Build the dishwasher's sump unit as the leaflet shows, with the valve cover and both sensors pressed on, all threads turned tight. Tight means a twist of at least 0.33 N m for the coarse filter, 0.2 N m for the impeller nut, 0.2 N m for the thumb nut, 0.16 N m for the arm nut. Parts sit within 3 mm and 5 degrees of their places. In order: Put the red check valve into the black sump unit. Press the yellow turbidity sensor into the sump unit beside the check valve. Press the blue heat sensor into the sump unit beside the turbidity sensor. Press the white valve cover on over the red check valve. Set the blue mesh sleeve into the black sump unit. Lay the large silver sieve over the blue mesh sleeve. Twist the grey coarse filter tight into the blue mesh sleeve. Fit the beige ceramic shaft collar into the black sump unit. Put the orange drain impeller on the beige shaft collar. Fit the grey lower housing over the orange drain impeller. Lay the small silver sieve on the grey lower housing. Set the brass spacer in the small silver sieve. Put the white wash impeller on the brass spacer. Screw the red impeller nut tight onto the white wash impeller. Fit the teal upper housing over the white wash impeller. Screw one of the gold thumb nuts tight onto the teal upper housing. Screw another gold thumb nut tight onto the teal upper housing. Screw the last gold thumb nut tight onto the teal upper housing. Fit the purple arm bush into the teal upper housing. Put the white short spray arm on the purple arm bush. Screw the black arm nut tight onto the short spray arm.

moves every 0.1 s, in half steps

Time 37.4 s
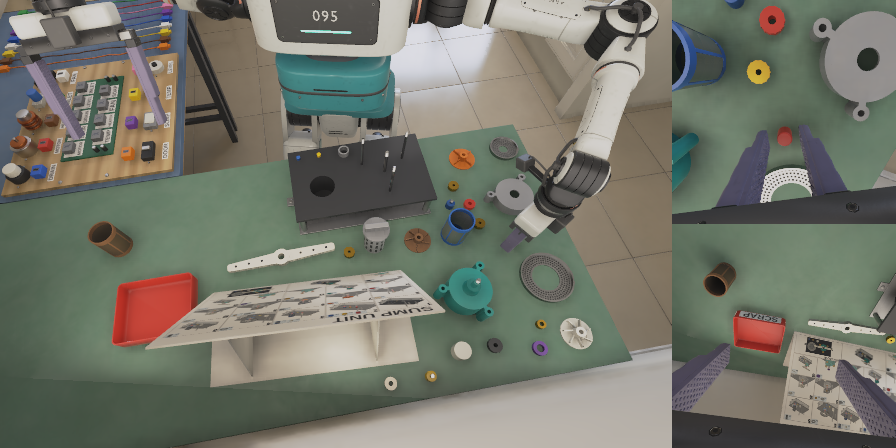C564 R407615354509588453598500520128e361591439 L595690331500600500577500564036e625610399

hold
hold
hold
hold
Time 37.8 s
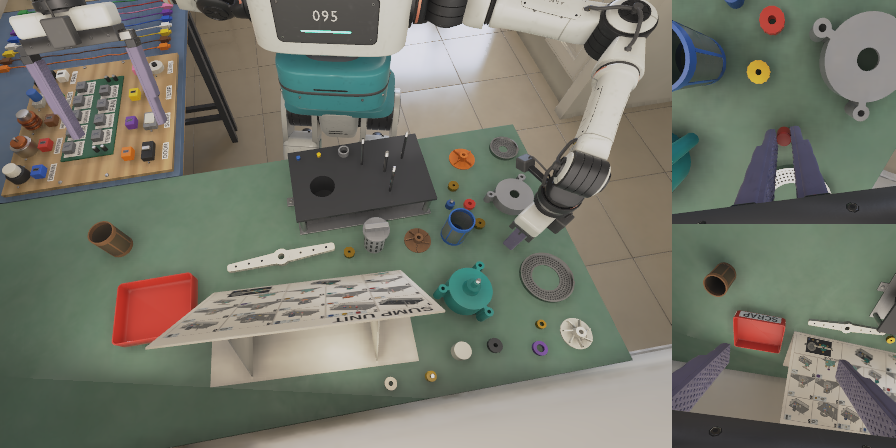C564 R407615354509588453598500520128e361591439 L595690331500600500577500564016e625610399

hold
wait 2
L499478501
L493456504500498500500
L479438513500490500500
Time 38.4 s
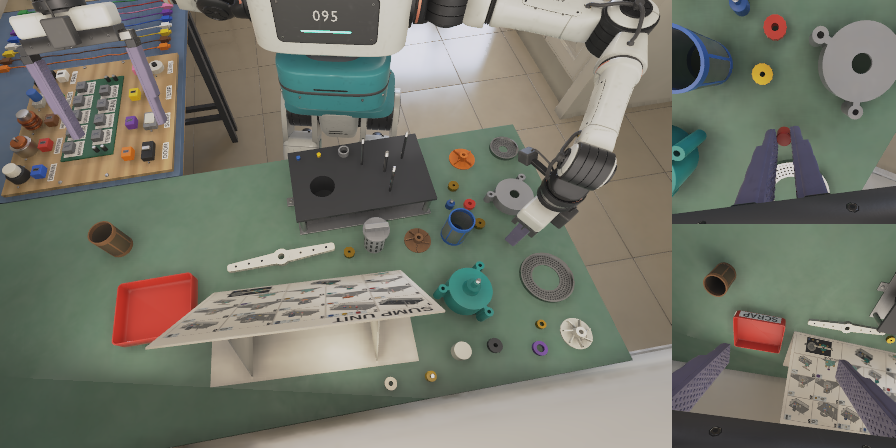C564 R407615354509588453598500520128e361591439 L594684332500600500576500565016e626609400

L460432522500484500500
L442436532503478500500
L428444540503472500500
L420452545500468500500
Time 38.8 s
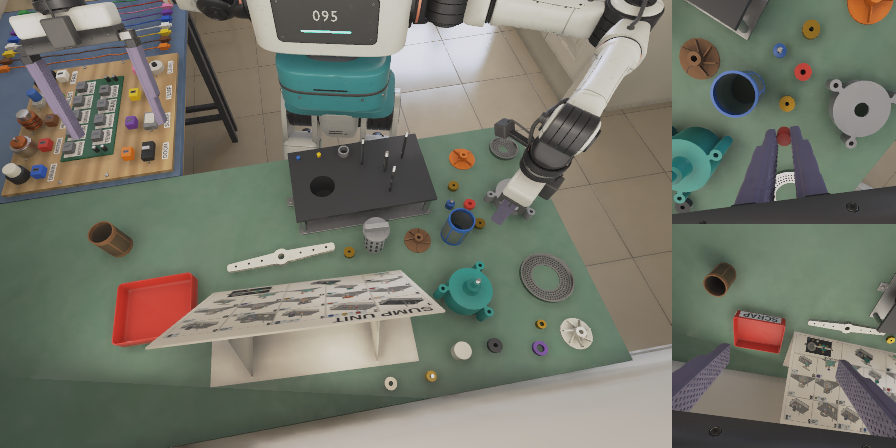C564 R407615354509588453598500520128e361591439 L581670340501600500563500578016e626606400

L419458546501468501500e490480484
L418460545501468501500e487476479
L416462546501468501500e483472474
L418462547501468501500e478472469
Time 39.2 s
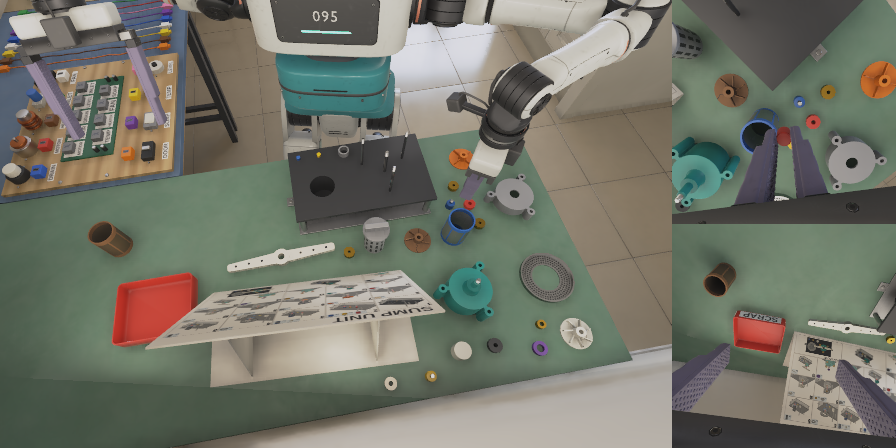C564 R407615354509588453598500520128e361591439 L563661350501600499542500591016e623601396

L419460546501466501500
L418460545501466501500
L416460546501466501500
L416460546501468501500
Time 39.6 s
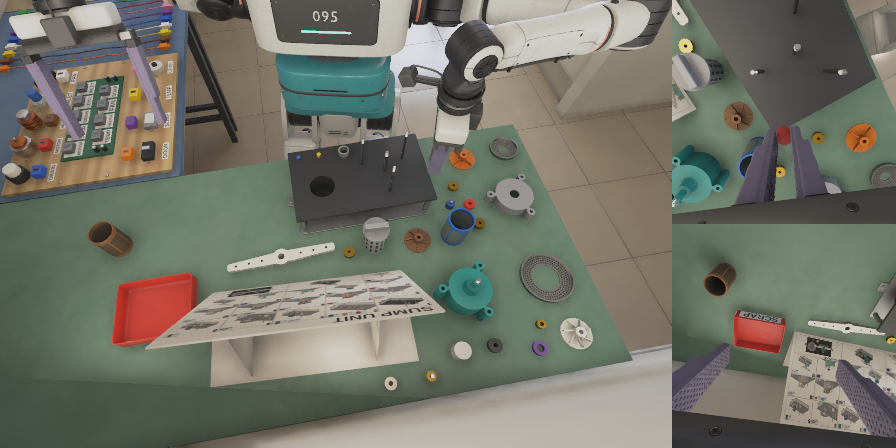C564 R407615354509588453598500520128e361591439 L545652360501600500518500598016e616594387

L418460545500468503500e448450461
L418460545501466501500
L416460546501466501500
L416460546501468501500
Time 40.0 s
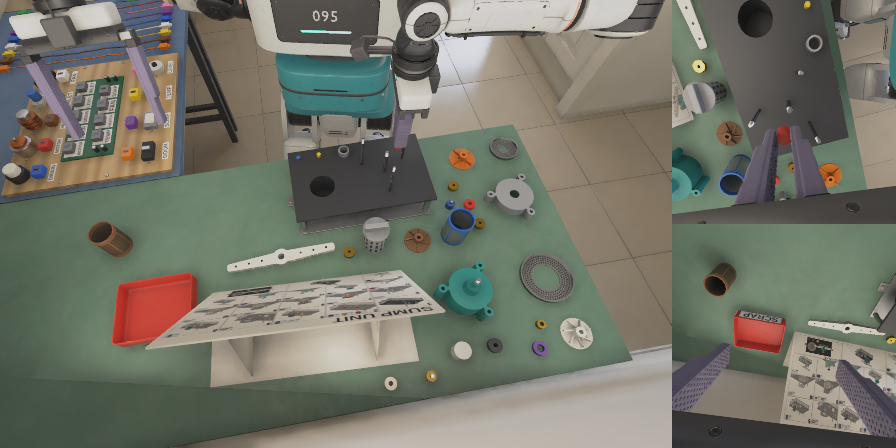C564 R407615354509588453598500520128e361591439 L527643370501600500494500600016e603583378

L418460545500468503500
L416462546500466503500e424438488
L418470547501466501500
L422500543500468500500
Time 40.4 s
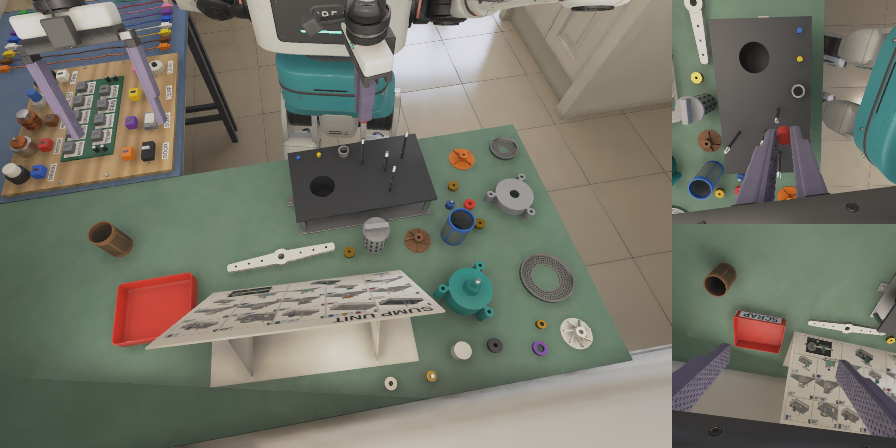C564 R407615354509588453598500520128e361591439 L508636381501600500469500595016e585570375

L432536536501472501500
L456570524500482503500
L482592510
L496594501e483526477
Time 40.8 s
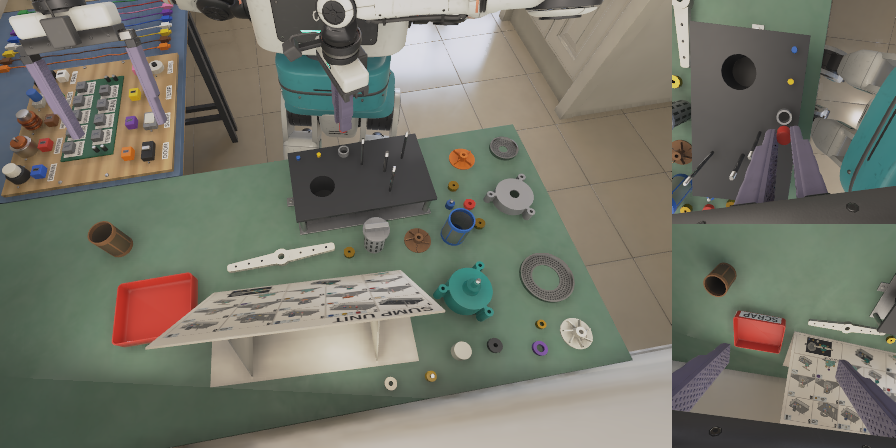C564 R407615354509588453598500520128e361591439 L500652385500600500459500591016e573569370

L500584500501500501500
L500564500
L500546500
L500524500
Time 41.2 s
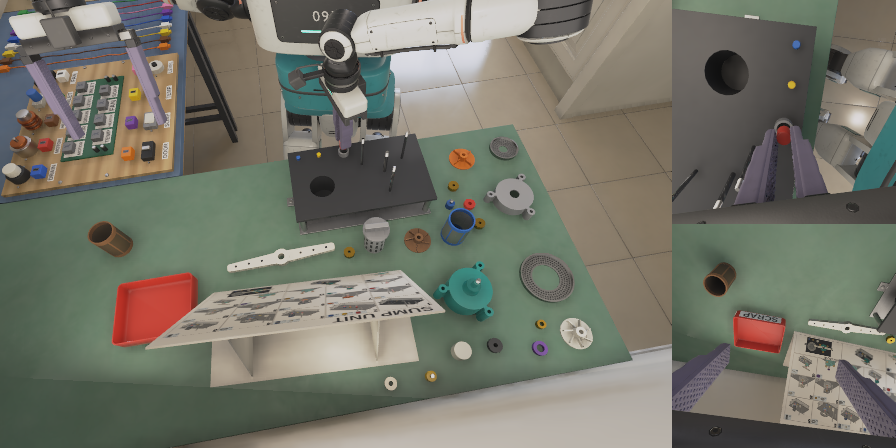C564 R407615354509588453598500520128e361591439 L500665385500600501459499591016e569574366

hold
hold
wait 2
L503502500
L503504500
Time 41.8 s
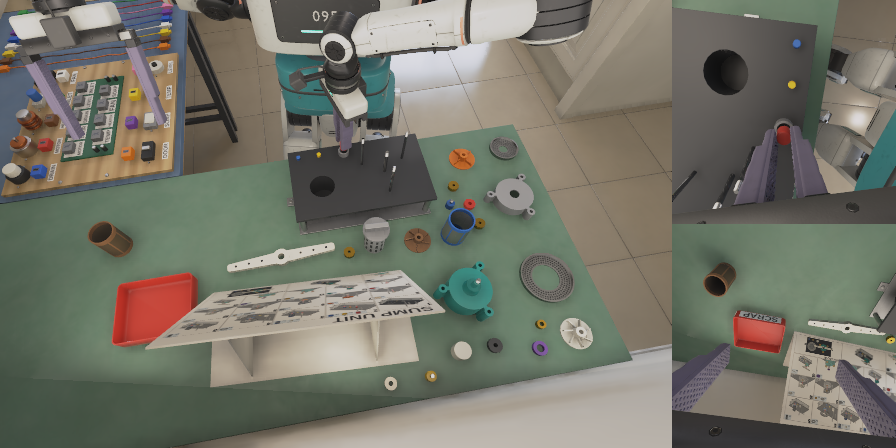C564 R407615354509588453598500520128e361591439 L501666385500600500459500591016e569575366

L503508500
L501510499
L500512500
L500512500
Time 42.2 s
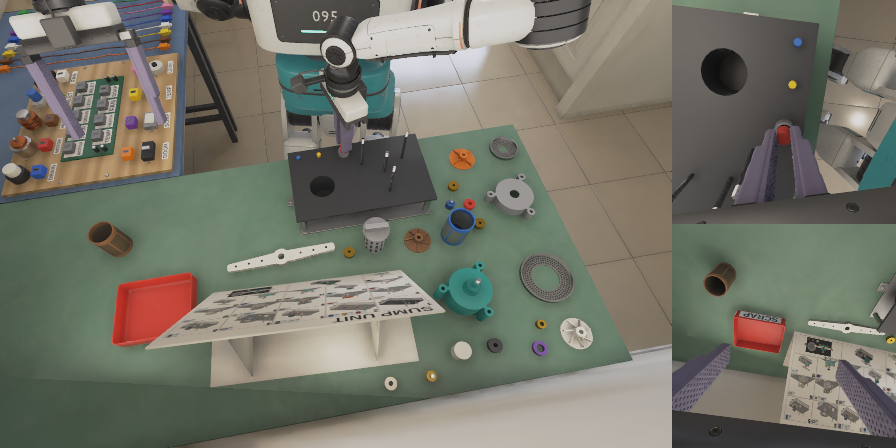C564 R407615354509588453598500520128e361591439 L501668385500600500459500591016e569575365

L500512500
L501512501
L501514501
L503514500
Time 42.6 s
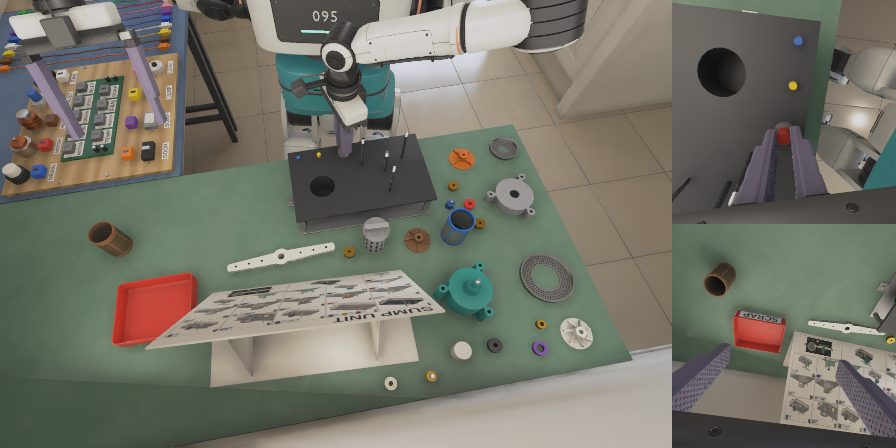C564 R406615354509588453598500520128e361591439 L501670385500600500459500591016e568576365

L503512500
hold
L501500501
hold
hold
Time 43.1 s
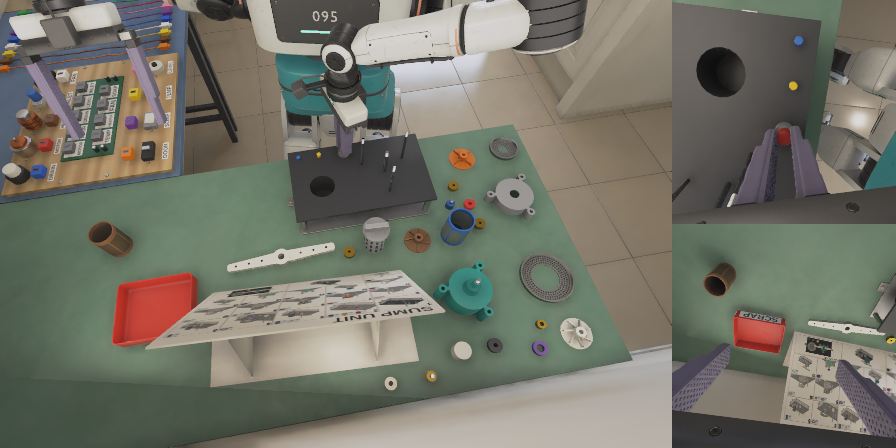C564 R407615354509588453598500520128e361591439 L501670385500600500459500591016e568577365

hold
hold
hold
L501500501500500500512
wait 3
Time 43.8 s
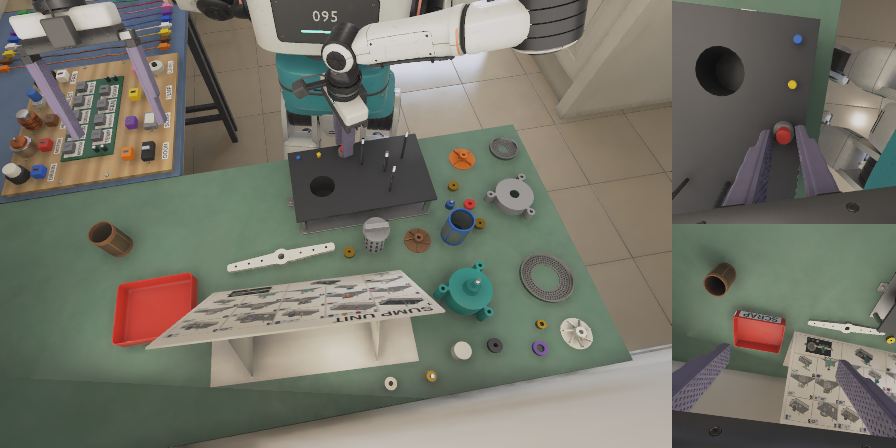C564 R407615354509588453598500520128e361591439 L501671385500600500459500591028e568577365

hold
hold
L500478500
L500454500
L499432499
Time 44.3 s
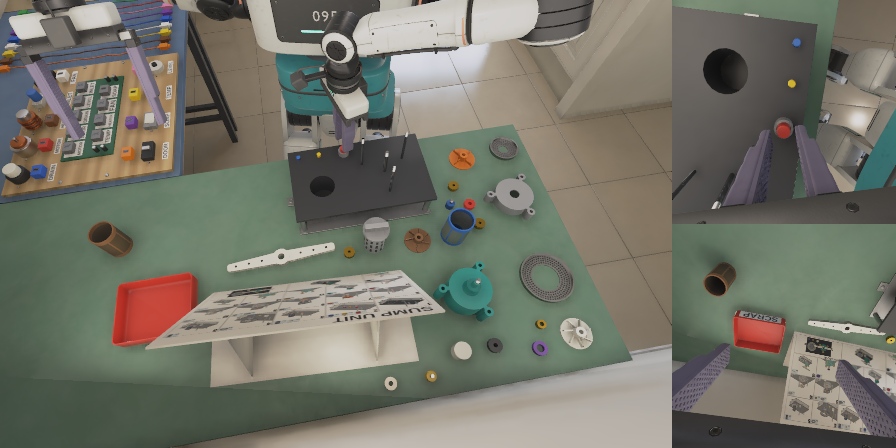C564 R407615354509588453598500520128e361591439 L501664385500600500459500591028e570575366

L501418496
L510410482499496501500
L519416465497492506500
L532444441496488510500
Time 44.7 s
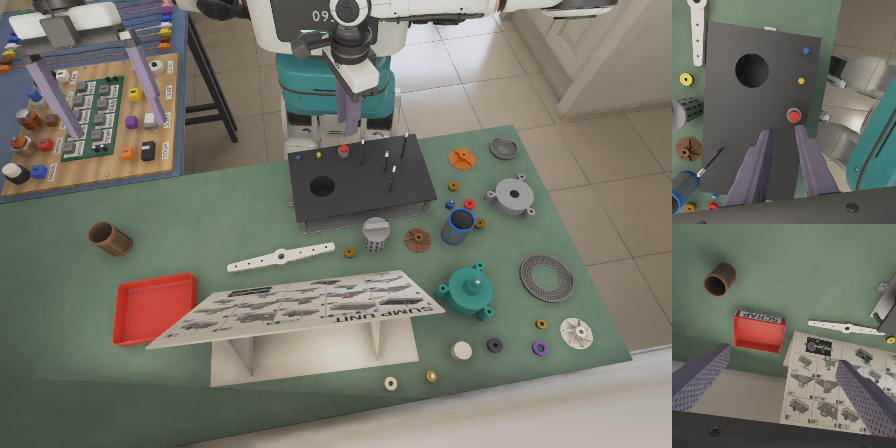C564 R406615354509588453598500520128e361591439 L504645380496600498455500590028e578570371

L543474421493484513500e579518526
L549500413493480513500e579528526
L550514411490480513500
L547522411490482513500
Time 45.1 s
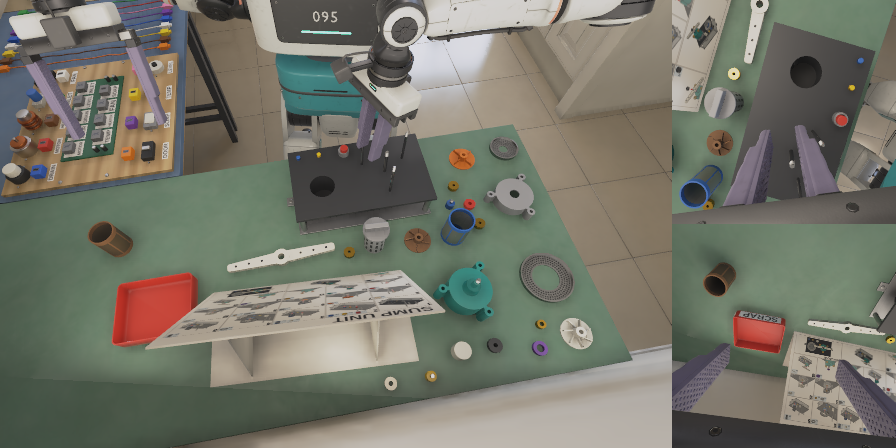C564 R407615354509588453598500520128e361591439 L514646361487599491443500582028e596576377

L549524413490482513500
L544530423490484510500
L536536437490486507500
L522538459493490504500
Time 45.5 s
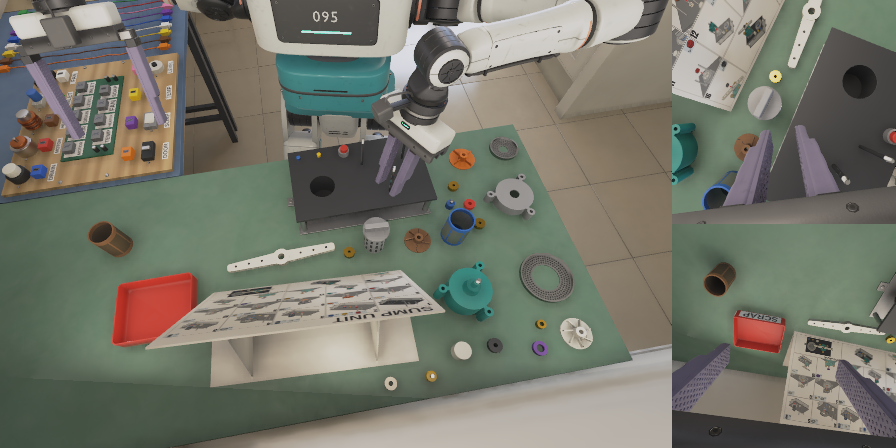C564 R407615354509588453598500520128e361591439 L523653345481597483434500575028e606586380

L509536480497496503500
L503522494
L501506499
hold
hold
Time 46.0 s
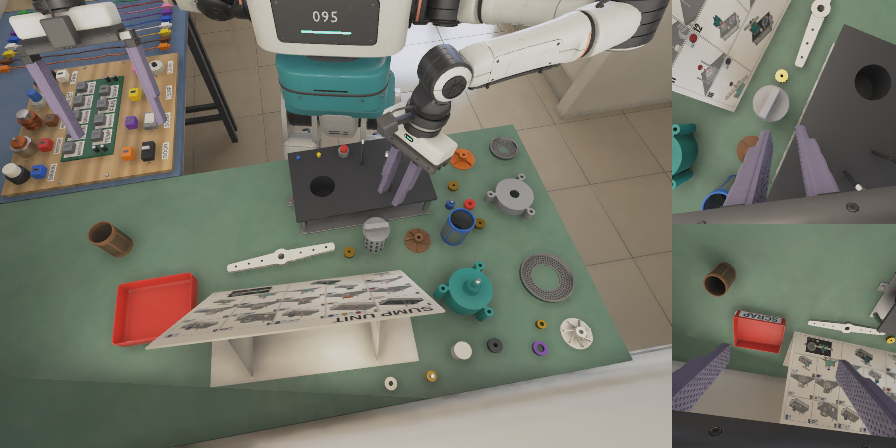C564 R407615354509588453598500520128e361591439 L524657343480596483434500575028e608589380

B501500495
B505500483
B509500470
R497502500 B510500468
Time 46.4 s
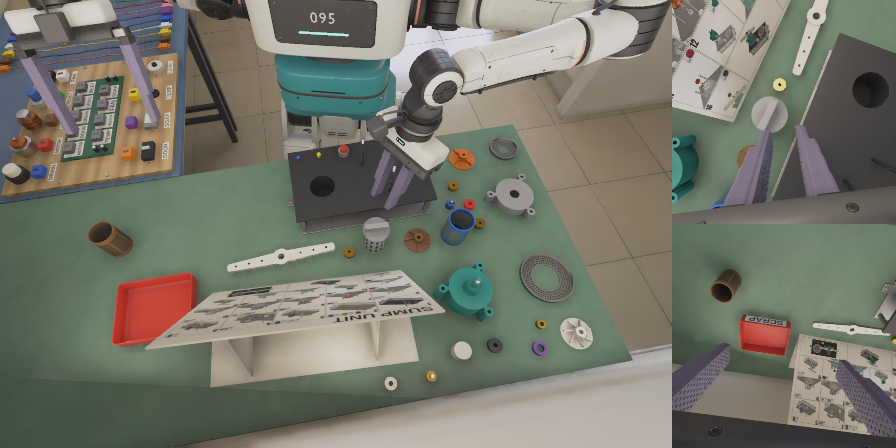C564 R402615357507588452599500515128e360591444 L518656340479596483437500578028e604589373

L497500500 B507500479
R503498500 L501500501
R503498500
hold
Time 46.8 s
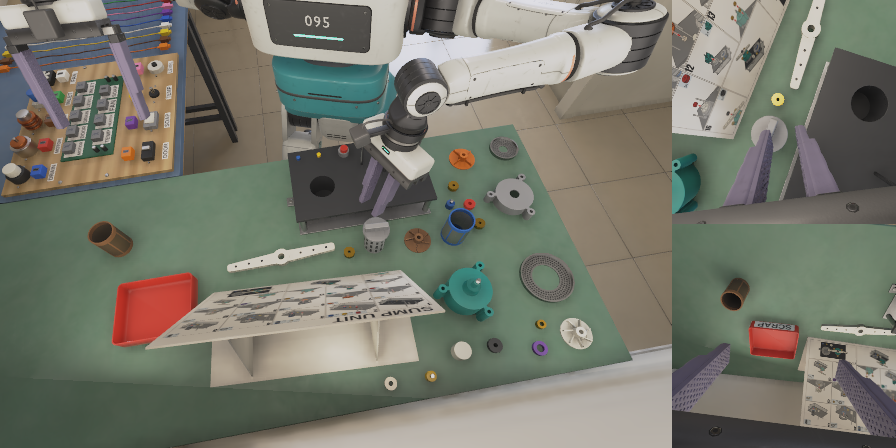C564 R398615358505588452599500512128e360591447 L514657338479596484440500580028e601589367

hold
L501498499
L514490486
L527480468499498501503
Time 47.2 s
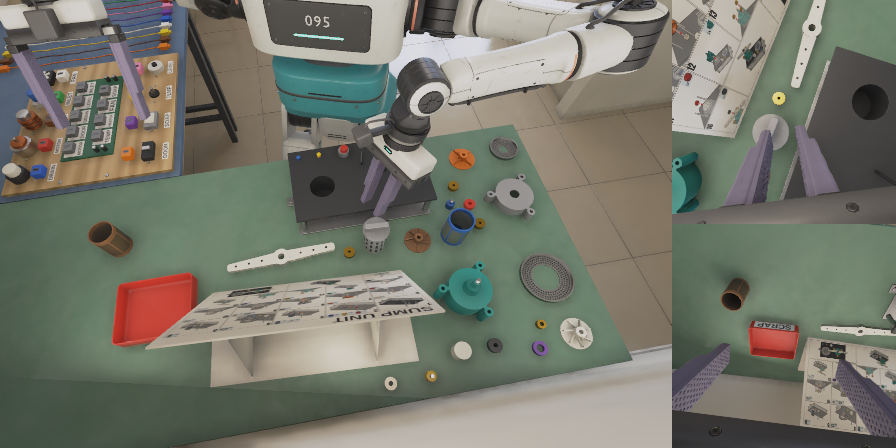C564 R398615358505588452599500512128e360591447 L515656337479596484440500580028e602589368

L543484449496494504500
L557492435496492504500
L566502427494490506500
L567510423493490507500
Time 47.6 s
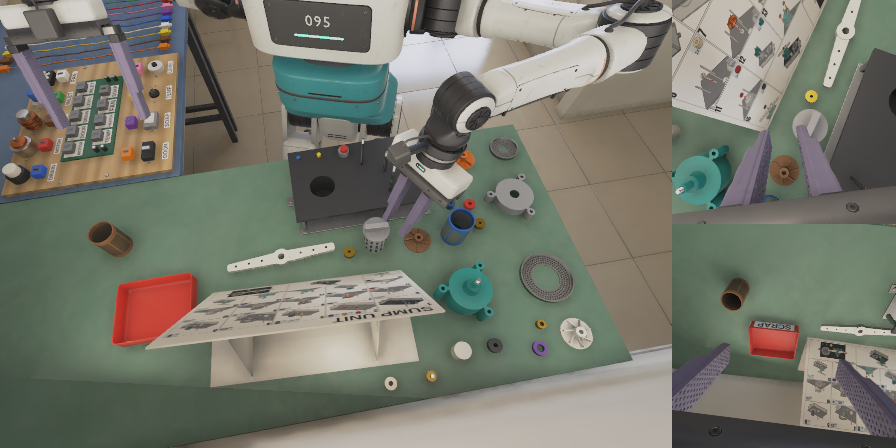C564 R398615358505588452599500512128e360591447 L527654323476595480436500577031e608593373

L568514421493490507500
L567514420494488506500e518516516
L559518414493488507500e508514506
L549524410490488507500e500512497
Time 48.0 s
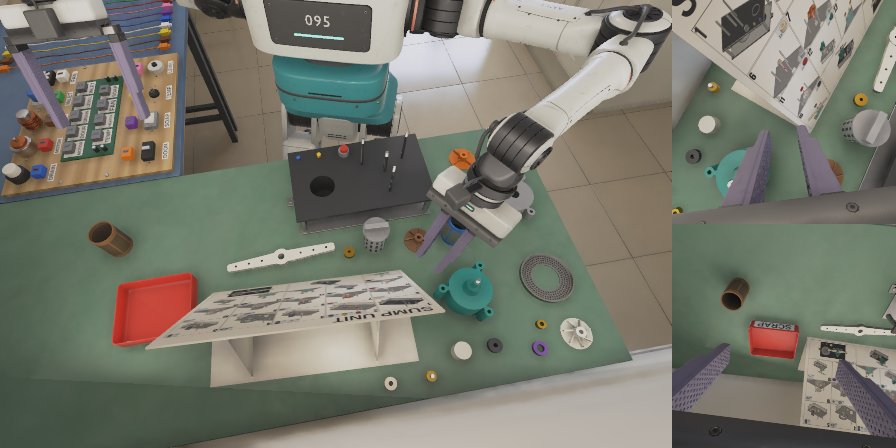C564 R398615358505588452599500512128e360591447 L541657305472593474430499571031e612598376

L536532406490486507500
L525534403490486507500
L519538403490486507500
L516538403490488507500
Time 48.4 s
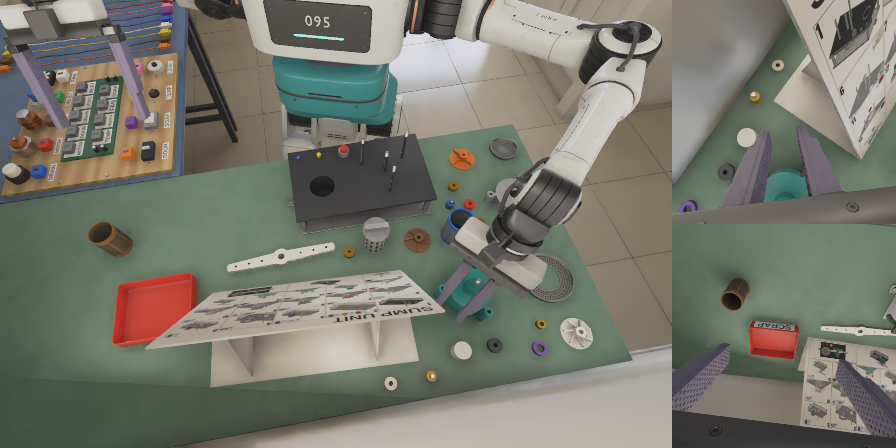C564 R398615358505588452599500511128e360591447 L547665285471589465423499564031e608601371

L506542404491488506500
L492548409490490504500
L472552426493494501500
L459550445
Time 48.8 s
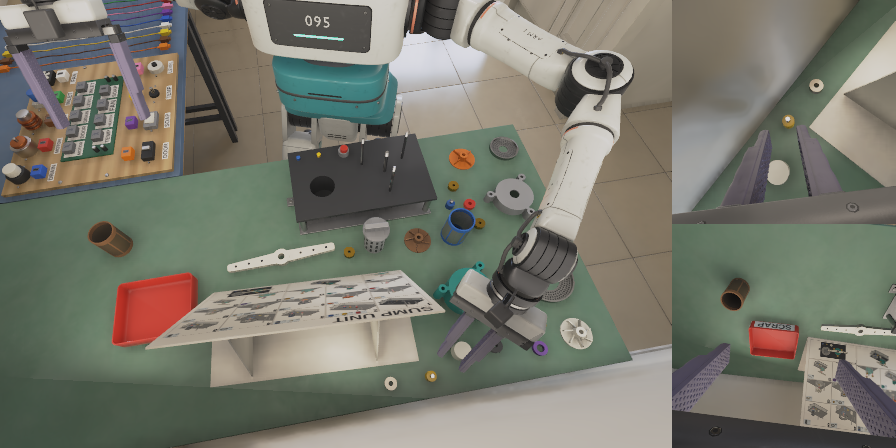C564 R398615358505588452599500511128e360591447 L547675266470586459419500559031e598607361

L459540462499498501500
L469530474
L483516489
hold
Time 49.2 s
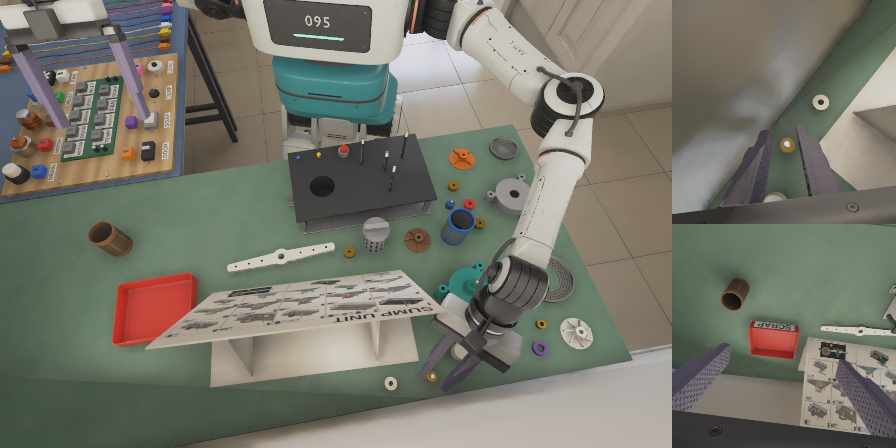C564 R398615358505588452599500511128e360591447 L540682260470586459419500558031e590611356

hold
hold
L500520500
L501540501
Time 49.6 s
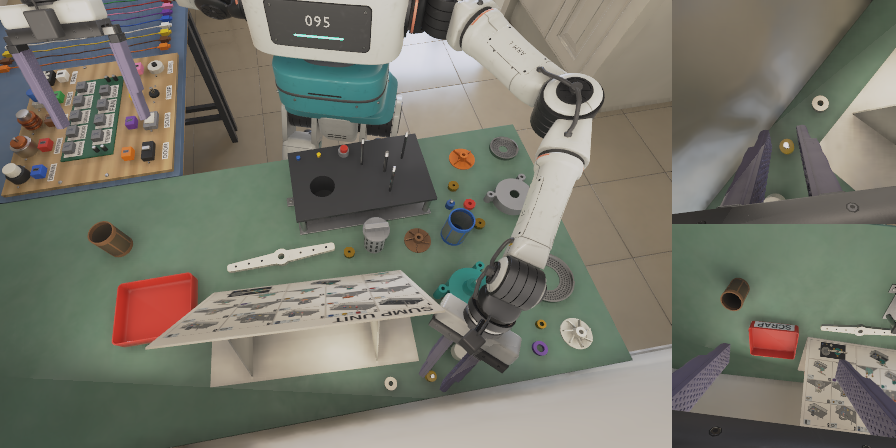C564 R398615358505588452599500512128e360591447 L540683260470586458419500558031e590612356

L500546503
L500538500
L500522500
L500508500
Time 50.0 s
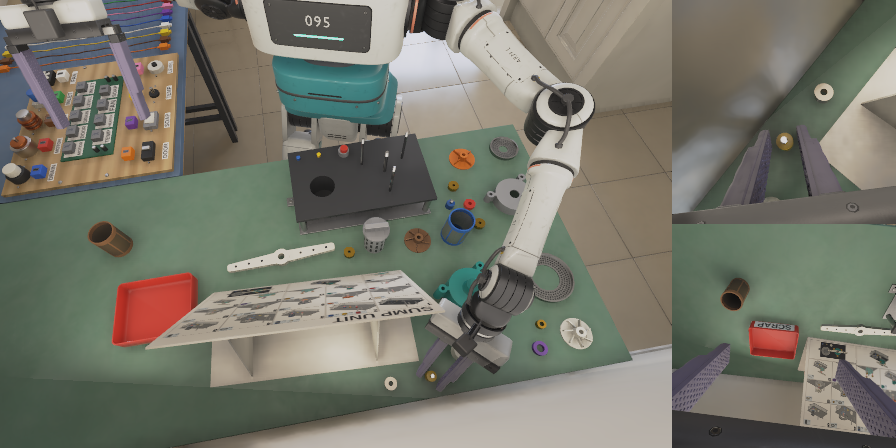C564 R398615358505588452599500512128e360591447 L541691260470586458419500558031e589615355

hold
L500500500500500500469
hold
hold
hold
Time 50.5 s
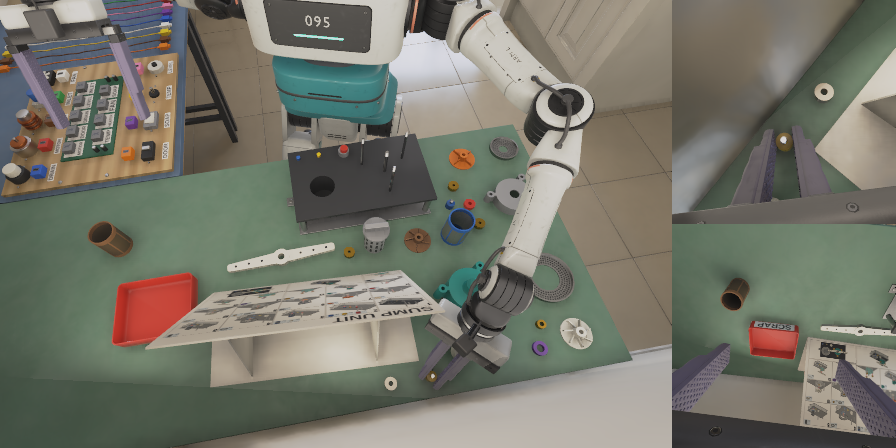C564 R398615358505588452599500512128e360591447 L541691260470586458419500558019e589616355

hold
hold
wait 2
L508486517500508500500e521482513
L520470534499516499500e541476522
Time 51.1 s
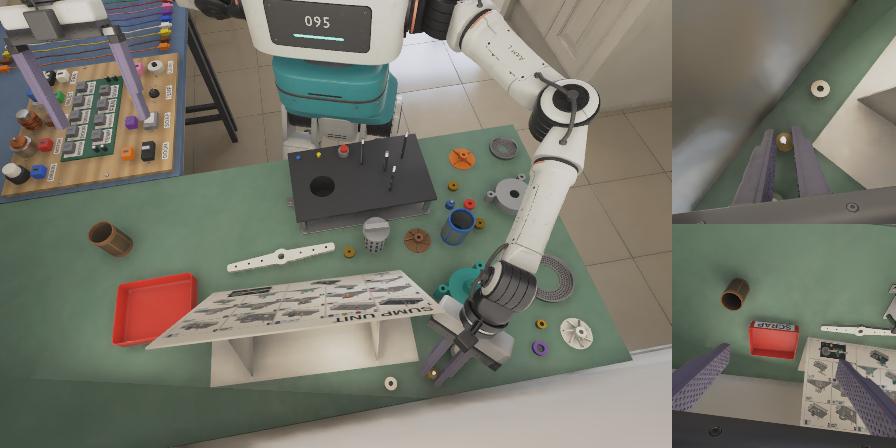C564 R398615358505588452599500512128e360591447 L542689262469586459421501561019e590614356

L531452551500524500500
L535444567501530501500
L530438579501534501500
L521438589501538501500
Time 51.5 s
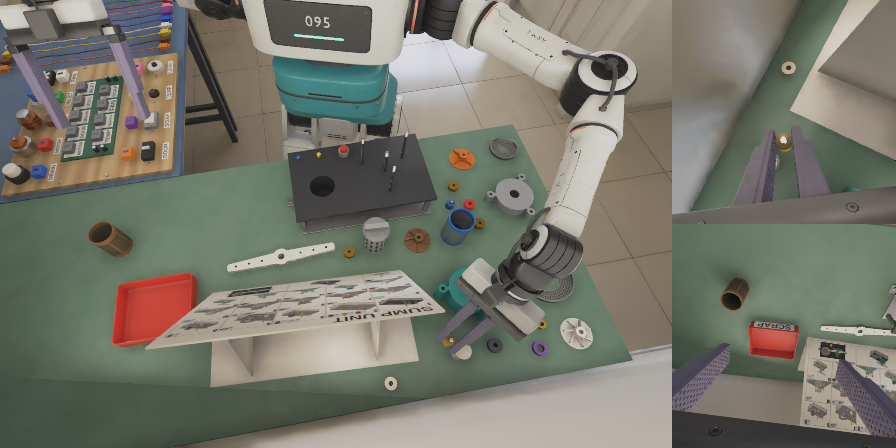C564 R398615358505588452599500512128e360591447 L549677277460586467437501577019e605610366

L504444595503540500500
L485450599501540499500
L465458599501538499500
L451468599503536500500
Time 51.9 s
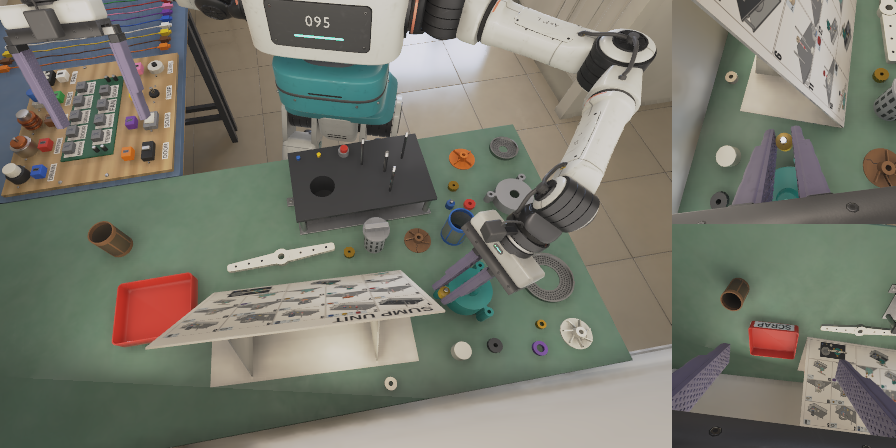C564 R398615358505588452599500512128e360591447 L544667298453586479461501592019e614608376

L441474594501536501500
L437478593501534501500e506492509
L434480593503532500500e503486506
L434482593503532500500
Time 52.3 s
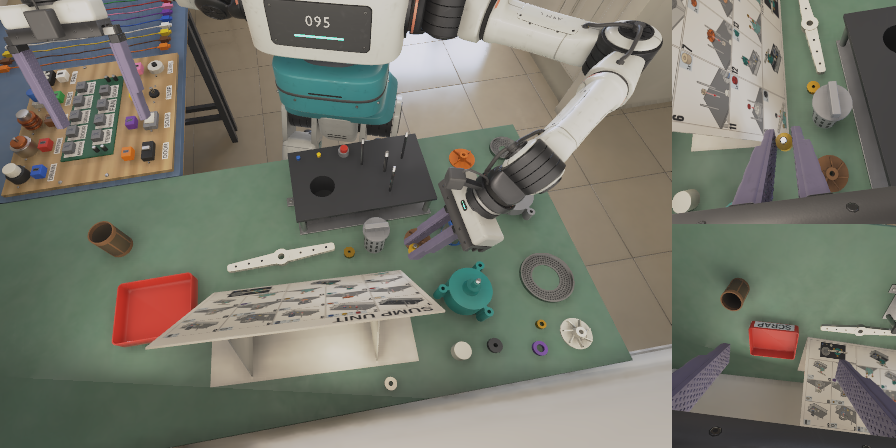C564 R398615358505588452599500511128e360591447 L531662319450586492485501599019e616606379

L434482593501532501500
L434482590501532501500
L436486591501534501500
L436490591501536501500
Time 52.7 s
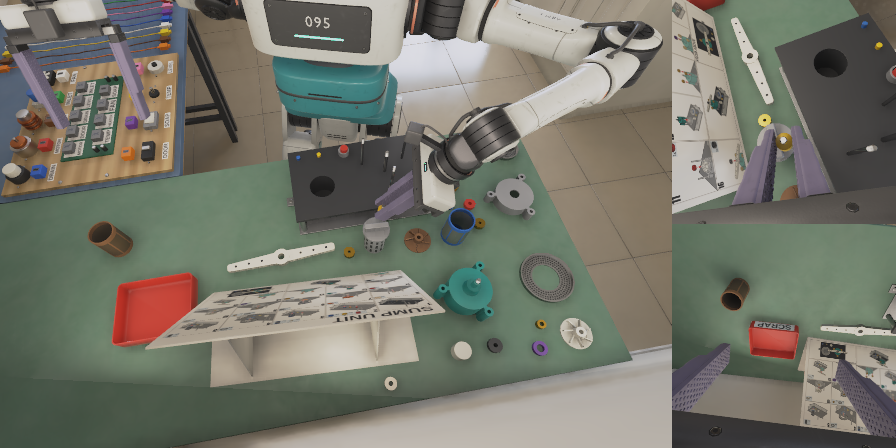C564 R398615358505588452599500511128e360591447 L516659339449586504510501599019e614605377

L434496593501536499500
L436502591501536499500
L436508591501538501500e461488460
L436514591501540501500
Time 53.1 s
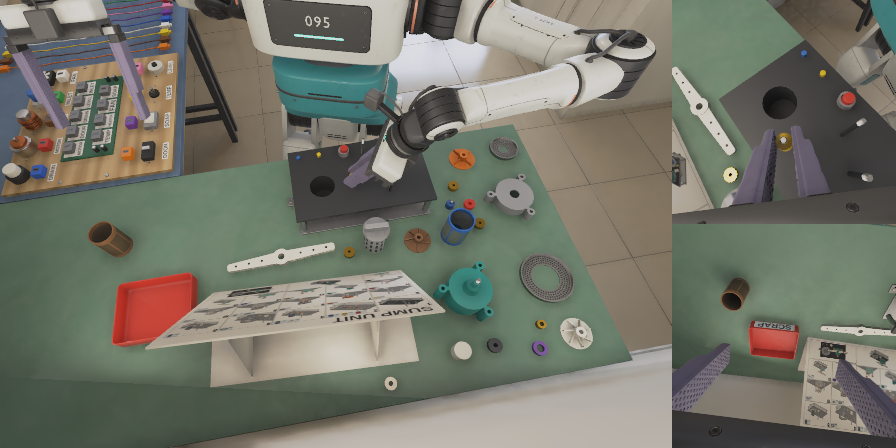C564 R398615358505588452599500512128e360591447 L502660359453586519538500593019e607602369

L437518590501540501500
L437522587501540501500
L441524580501536501500
L450526572500530500500
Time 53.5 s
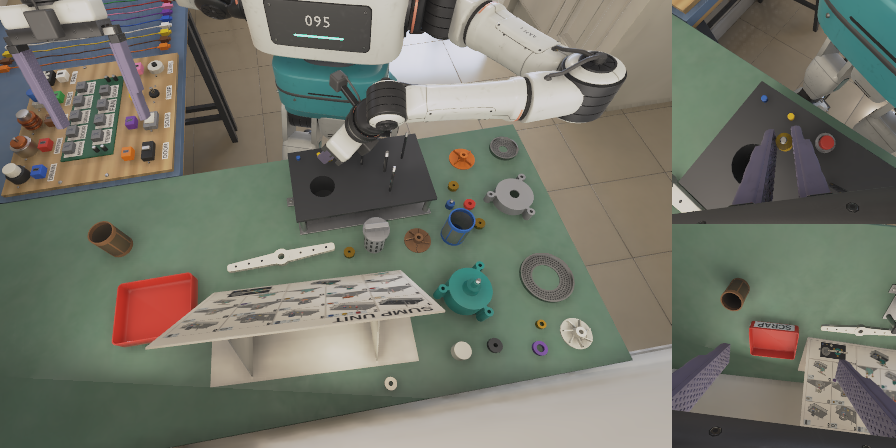C564 R398615358505588452599500511128e360591447 L489665378460586532562500578019e593603358

L461524555499520501500
L474522537500512503500e463502483
L489512517
L496504504
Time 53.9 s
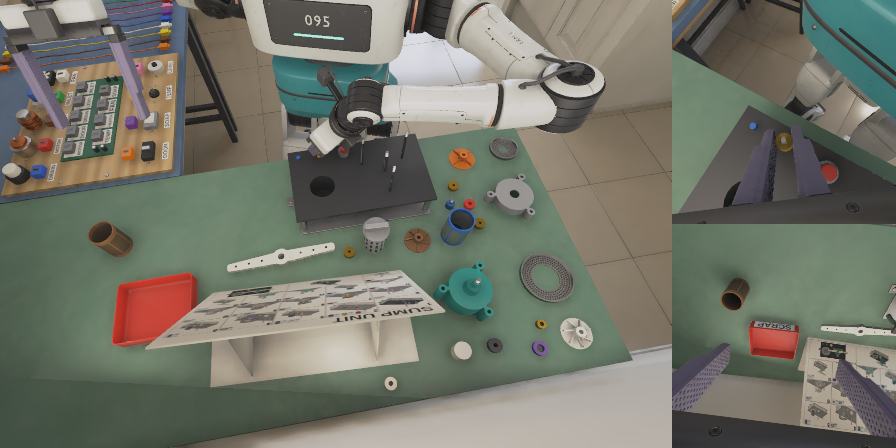C564 R398615358505588452599500511128e360591447 L484668385462586535569501573019e584603354

hold
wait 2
L500502497
L500506497
L500510497
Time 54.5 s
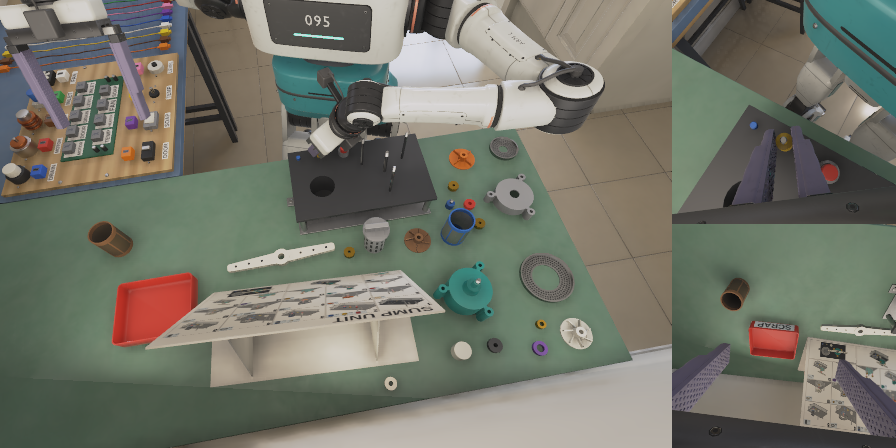C564 R398615358505588452599500512128e360591447 L484669384462586535568500573019e584603353

L501510499
L500510500
L500512500
L500514500
